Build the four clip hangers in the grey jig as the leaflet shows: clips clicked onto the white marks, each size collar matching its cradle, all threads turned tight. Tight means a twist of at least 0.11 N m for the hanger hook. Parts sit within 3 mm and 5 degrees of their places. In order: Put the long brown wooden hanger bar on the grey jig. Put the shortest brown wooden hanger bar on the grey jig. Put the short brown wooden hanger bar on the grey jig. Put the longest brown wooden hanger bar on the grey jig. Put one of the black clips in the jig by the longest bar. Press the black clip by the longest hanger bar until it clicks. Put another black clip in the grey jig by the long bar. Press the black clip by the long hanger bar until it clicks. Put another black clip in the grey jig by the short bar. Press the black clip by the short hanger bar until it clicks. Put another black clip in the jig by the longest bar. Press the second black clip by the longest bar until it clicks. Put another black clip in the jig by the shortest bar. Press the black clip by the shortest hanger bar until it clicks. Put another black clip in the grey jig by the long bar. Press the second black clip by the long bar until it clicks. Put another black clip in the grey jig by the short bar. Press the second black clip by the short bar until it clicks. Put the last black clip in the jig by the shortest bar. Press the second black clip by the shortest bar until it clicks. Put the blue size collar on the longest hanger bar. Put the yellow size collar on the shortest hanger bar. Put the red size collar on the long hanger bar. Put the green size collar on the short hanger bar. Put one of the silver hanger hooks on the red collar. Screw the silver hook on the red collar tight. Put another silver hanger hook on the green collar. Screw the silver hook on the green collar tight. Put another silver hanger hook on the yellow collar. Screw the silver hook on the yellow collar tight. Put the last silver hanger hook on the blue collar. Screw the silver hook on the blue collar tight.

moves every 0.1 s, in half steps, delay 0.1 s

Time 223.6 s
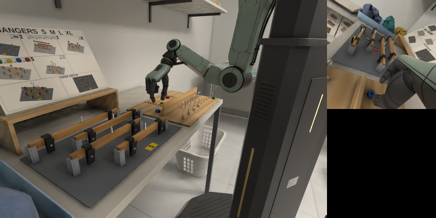C521 R496567463500600498424499435021t519528649i520584650m508552589r487548580e573536429

hold
R500504500
R501524498502500501500
R499544497
R499548497502500501500
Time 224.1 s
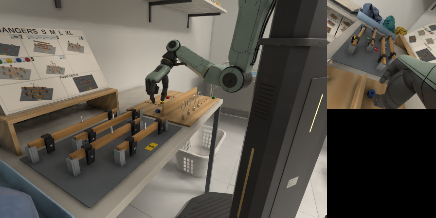C521 R496570463500600498424499435021t519528649i520584650m508552589r487548580e574536429

R501546498504500501500
R500538500
R500530500
R500516500
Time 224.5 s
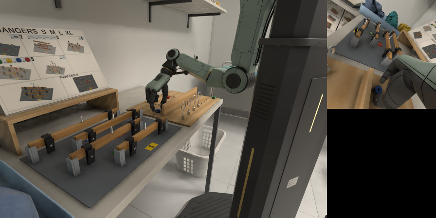C521 R496580462500600500424500435021t519528649i520584650m508552589r487548580e576536427

R500504500500500500500
hold
hold
Rt500504500i500496500
Rt500506500i500495500
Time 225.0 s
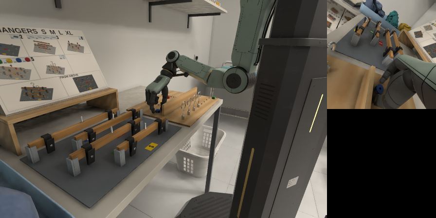C521 R496581462500600500425499434021t519528649i520583650m508552589r487548580e576536427

Ri501494500
Rt500505500i501493500
Rt500504500i501492499
Rt500504500i501491499
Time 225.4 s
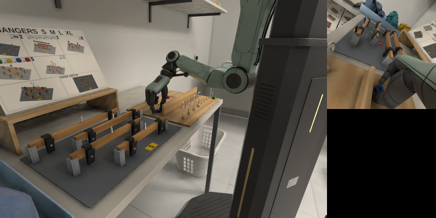C521 R496581462499600499425499434014t519534649i520581651m508552589r487548580e576536427

Rt500504500i501490499
Rt500504500
Rt500504500i501489499
Rt500501500i502488499
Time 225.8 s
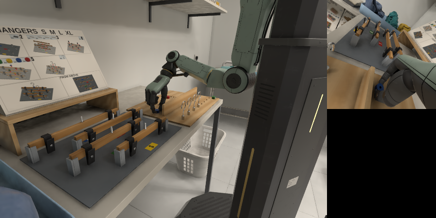C521 R495581462499600499425499434008t519539649i520579652m508552589r487548580e576536427

Rt500502499i501490497
Rt500506498i502487496m500500498r500500498
Rt501511497i502485495m500500496r500500496
Ri502486496
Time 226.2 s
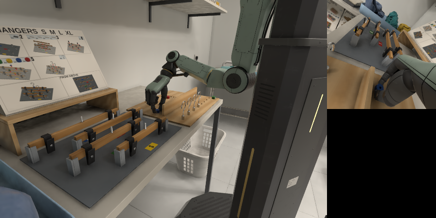C521 R495581462499600499425499434007t519539649i520577652m508552589r487548580e576536427

R504498501m500500496r500500496
R504484501i502485496m500500496r500500497
R501462503i502486496m500500496r500500497
R500444500m500500496r500501497
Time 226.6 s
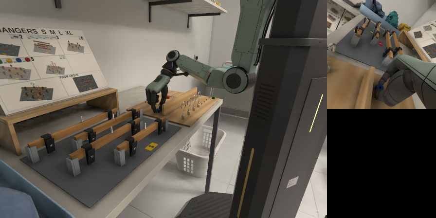C521 R496580462500600499424499435006t519540649i521576651m508553584r487549574e576536427

R498450499
R500476500t502511497i502487497m500500496r500501497
R500496500
Rm500501497r500501497
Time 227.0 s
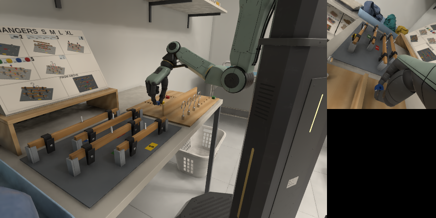C521 R496571462500600500424500435006t519539649i521575651m508553579r487550571e575536428

hold
R497484497
R492454493m500500499r500501499
R482426484
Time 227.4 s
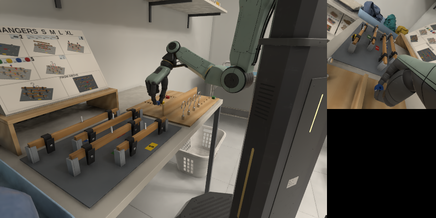C521 R496569462500600500424500434006t520539649i521575651m508554576r487551568e574536428

R472408474
R458408461500502500500
R440424445500504500500
R428450431498506499500
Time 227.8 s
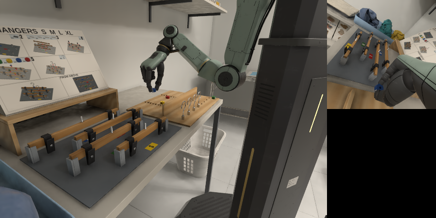C521 R491553458500600500424500435006t520539649i521575651m508554576r487551567e568535433

R420476422498508499500
R414492420500510500500
R414498420500510500500
R415500418499510502500
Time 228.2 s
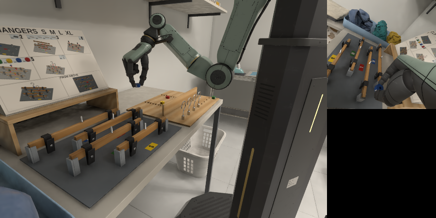C521 R472544440501600501420502440006t520539649i521575651m508554576r487551567e558533433

R415500418501510503500
R413502418501510503500
R412502420499510502500
R414504420499508502500
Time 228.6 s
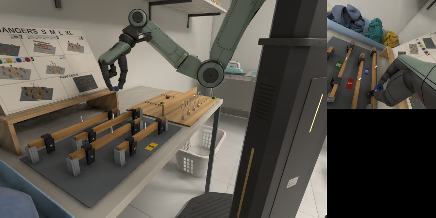C521 R456543425502600502417503445006t520539649i521575651m508554576r487551567e546531429

R416506421501508503500
R424522428501508503500
R439550441
R462566463
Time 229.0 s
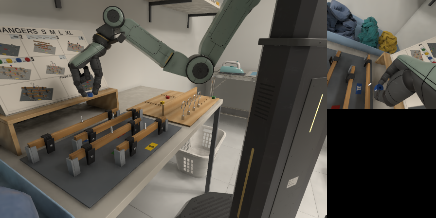C521 R435546405503600503413504451006t520539649i521575651m508554576r487551567e534526424

R483564486
R496548499
R501524503
hold
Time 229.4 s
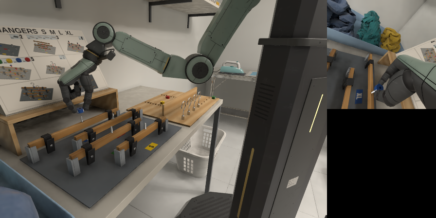C521 R429558400503600503413504452006t520539649i521575651m508554576r487551567e534526422

R501502503499500502500
hold
R500502500
R500506500
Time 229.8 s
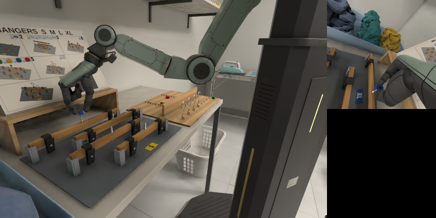C521 R430559400502600502413503452006t520539649i521575651m508554576r487551567e535526422

R499510502t503511497i502488497
R499512502
R501512503
R502510501
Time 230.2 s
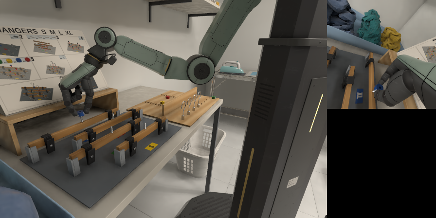C521 R429561401502600502413503452006t521539649i521575651m508554576r487551567e535526422

R500510500
R500510500
R500510500
R500510500
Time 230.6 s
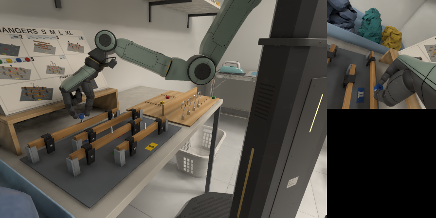C521 R429563401502600502413503451006t521539649i521575651m508554576r487551567e536526422

R500510500
R500510500
R500510500
R500510500
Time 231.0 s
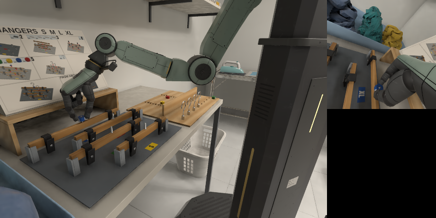C521 R429565401502600502413503451006t521539649i521575651m508554576r487551567e536527422

R500508500
hold
hold
Rt501509497i501491497
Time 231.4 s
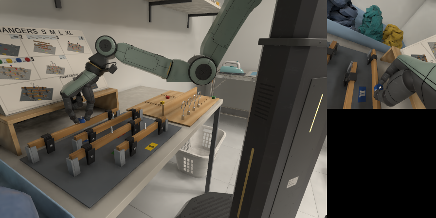C521 R429567401502600502413503452006t521539649i521575651m508554576r487551567e536527422

Rt500503499i500497499
Rt500499500i500501500
hold
Rt500499500i500501500
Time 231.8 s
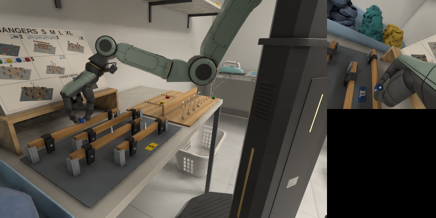C521 R429567401502600502413503452008t521538649i521576651m508554576r487551567e537527422

Ri500501500
Rt500497500i499503500
Rt500494500i499506499m500499503r500499503
Rt499492500i499507499m500500505r500499506
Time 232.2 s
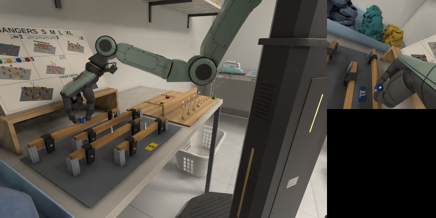C521 R429567401502600502413503452012t521535649i520579651m508554576r487551567e537527422

Rm500497507r500499506
Ri499502500m500499508r500499507
Rm500501505r500499506
Ri500499500m500502504r500499505
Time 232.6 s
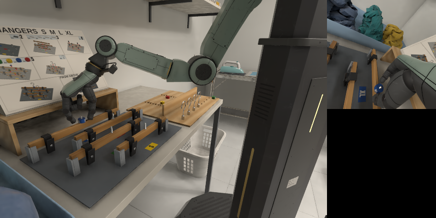C521 R429567401502600502413503452021t520529649i519585651m508551585r487550576e537527422

R500498500m500500503
Rm500500503r500499501
R502498501
R502492501m500500502
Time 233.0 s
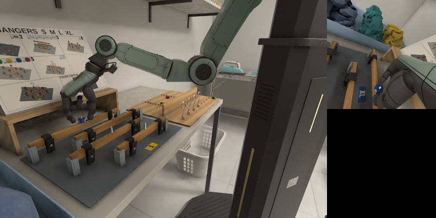C521 R429567401502600502413503452021t520528649i520584651m508552588r487548580e536527422

R503466503
R508440513
R531434541500504500500
R553444570500510500500
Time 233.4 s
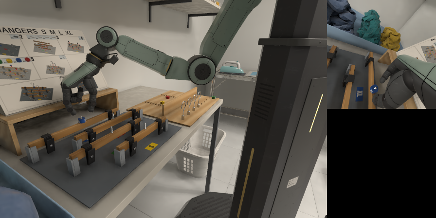C521 R430560402501600502413502452021t520528649i520584651m508552590r487548580e536527422

R568468589498518499500
R574492597498524499500
R575502600501526498500
R574502597501528498500
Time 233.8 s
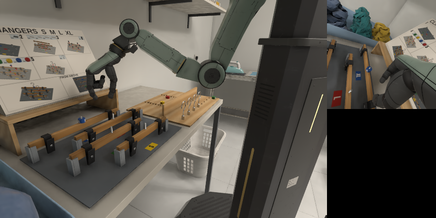C521 R446552422500600501406500465021t520528649i520584651m508552590r487548580e547531427

R576502598501528498500
R577504600501528498500
R575504600501528498500
R573502599501528498500
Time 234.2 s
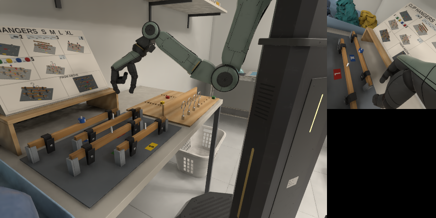C521 R463552444500600500401500486021t520528649i520584651m508552590r487548580e562535429

R575502600501528498500
R576504598501528498500
R576502598503528499500
R575502600503528499500
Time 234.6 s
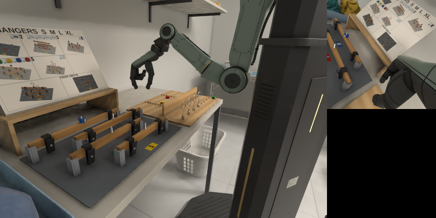C521 R479552465500600499400500507021t520528649i520584651m508552590r487548580e572536428

R575504600501528498500
R572512596501526498500
R564540583501520498500
R554568568501512498500
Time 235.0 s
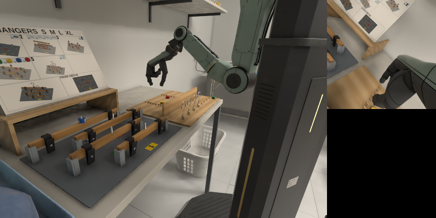C521 R495554486499600499404499526021t520528649i520584651m508552590r487548579e576536426

R536574545
R516562522
R506538508
hold
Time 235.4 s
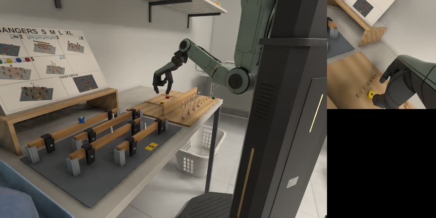C521 R501568494500600498404500529021t520528649i520584651m508552590r487548580e579536424

hold
hold
R500522500502502501500
R502542501
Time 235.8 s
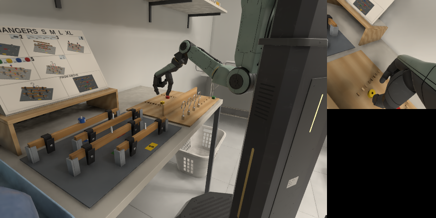C521 R501569495500600499405500530021t520528649i520584651m508552590r487548579e579536423

R502546501503500499500
R500540500
R500534500
R500528500
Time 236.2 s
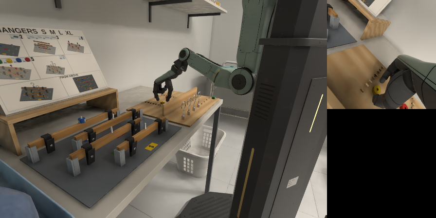C521 R502579495500600501405500530021t520528649i520584651m508552590r487548580e581536421

R500514500
R501504498
hold
Ri500499499
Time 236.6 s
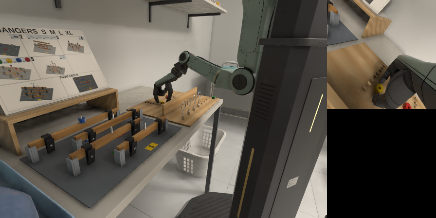C521 R502581495500600501405500530021t520528649i520584651m508552590r487548580e581536420

Rt500503500i501496500
Rt500506500i501493500
Ri501494500
Rt500505500i501492500
Rt500505500i501492500
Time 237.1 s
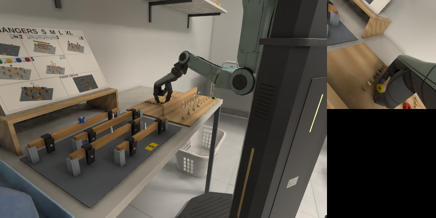C521 R502581495500600501405500530014t520534649i520581651m508552590r487548580e581536420

Ri501492500
Rt499505500i501489499
Rt499505500i501489499
Rt500503499i501492498
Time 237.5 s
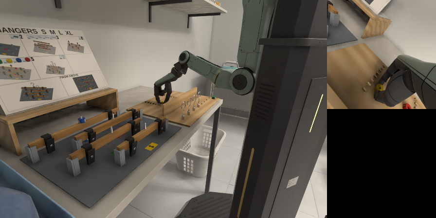C521 R501581495500600501405499530008t520538649i521577652m508552590r487548580e581536420

Rt501507497i502489496m500500498r500500498
Rt501511496i502486495m500499496r500500496
hold
R502500501m500500496r500500496
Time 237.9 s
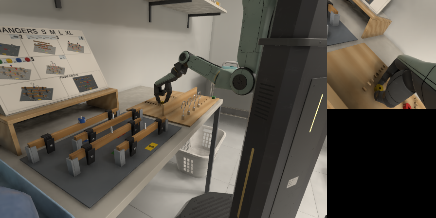C521 R502581495500600501405500530006t519538649i521574651m508552587r487548577e581536420

R502488501498500499500m500500496r500500497
R500470500m500500496r500500497
R499452502t502511497m500500496r500501497
R500444500
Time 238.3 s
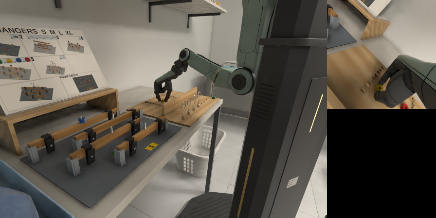C521 R502577495500600500405500530006t519538649i521574651m508552582r487548573e581536421

R500464500m500500496r500501497
R500488500
Rm500501497r500501498
hold
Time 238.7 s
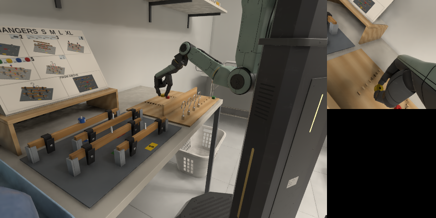C521 R502570495500600500405500530006t520538649i521574651m509552578r487550569e580536422

R497500495m500501498r500502498
R489494467497500495500
R479486434496500492500
R473482414497502491500
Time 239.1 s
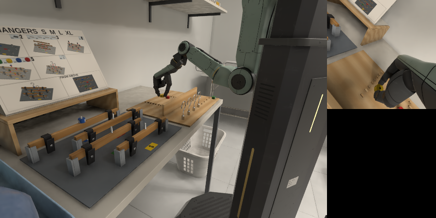C521 R500569490502600499405503530007t520538649i521574651m509553576r487552567e580536422

R472482403495502488500
R473482401497502491500
R475482402496502492500
R477482402498502493500
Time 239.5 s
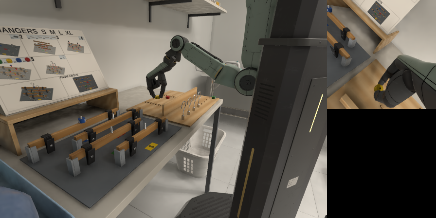C521 R494565468510599497406510532007t520538649i521574651m509553576r487552567e584536420

R482482406499504496500
R484482411499506497500
R486482414498506499500
R488484412500504500500
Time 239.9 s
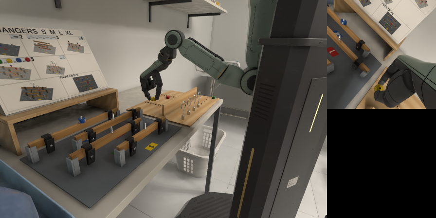C521 R490561448513599497407513536007t520538649i521574651m509553576r487552567e587536421

R490484413500506500500
R492484413499506502500
R493484412501506504500
R494482412501508504500
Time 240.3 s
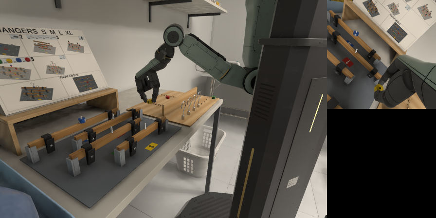C521 R488558429512599498409512540007t520538649i521574651m509553576r487552567e588536424

R497482411500508506500
R499482411497508510500
R503484411496508511500
R506486409498508514500
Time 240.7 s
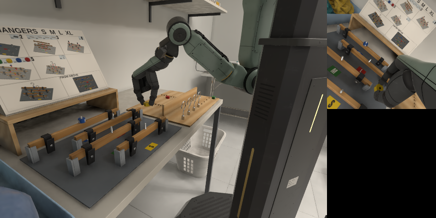C521 R487554409505600498411505546007t520538649i521574651m509553576r487552567e585536426

R508492410498508514500
R505502420496506513500
R502528448495504509500
R502544475497502503500
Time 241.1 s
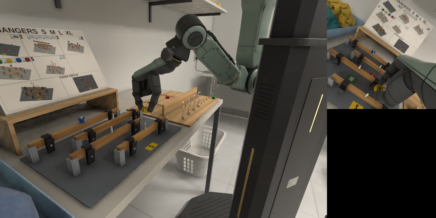C521 R488553390494600497414496551007t520538649i521574651m509553576r487552567e582536426

R502532494
hold
R500500500
hold
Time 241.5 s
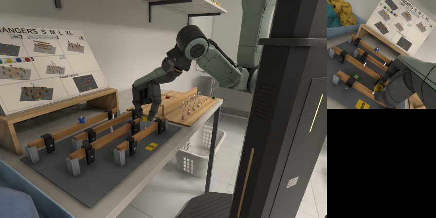C521 R488559389493600497415496552007t520538649i521574651m509553576r487552567e583536427

hold
R499502502501500498500
R497504501502500494500
R498506499504500495500
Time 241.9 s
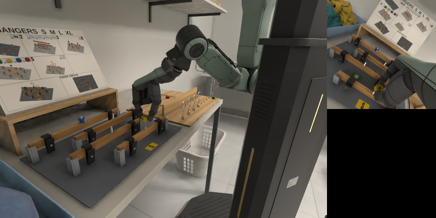C521 R488559389494600497414497552007t520538649i521574651m509553576r487552567e583536427

R499506497504500495500
R499504497504500495500
R498504499504500495500
R498506499502500494500
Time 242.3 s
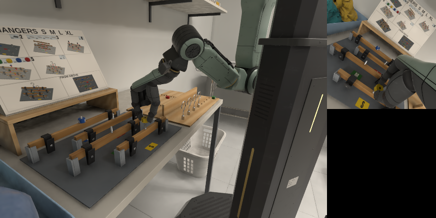C521 R488560388499600500414499552007t520538649i521574651m509553576r487552567e581536425

R498506499502500494500
R498508499
R500510500
R502510501
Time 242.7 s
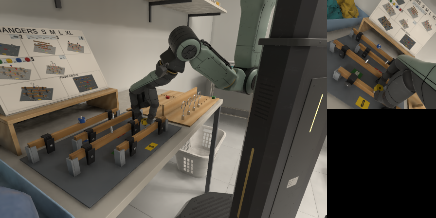C521 R488562388502600501414501552007t520538649i521574651m509553576r487552567e579536424

R500510500
R500512500
R500512500
R500510500
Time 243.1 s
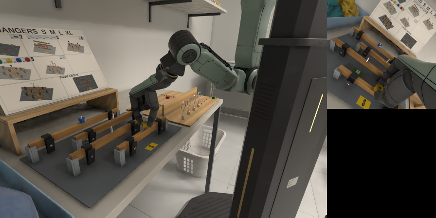C521 R488564389502600501414501552007t520538649i521574651m509553576r487552567e580536425

R500510500
R500510500
R500510500
hold
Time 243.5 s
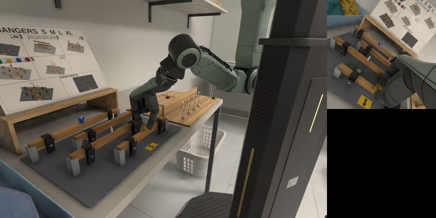C521 R488567388502600501414501552007t520538649i521574651m509553576r487552567e580536425

hold
Rt501510497i502489497m500501500
Rt501504499i501495499
Rt500499500i500501500m500499500
Rm500499500
hold
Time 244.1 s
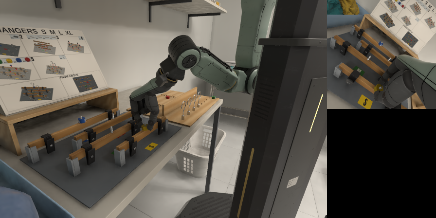C521 R488567388502600501414501552008t520537649i521574651m509554576r487552567e581536425

Rt500499500i500501500
Rt500498500i500502500
Rt500494500i499506499m500500502r500499502
Rt500492500i499508499m500499505r500498506
Rr500497508
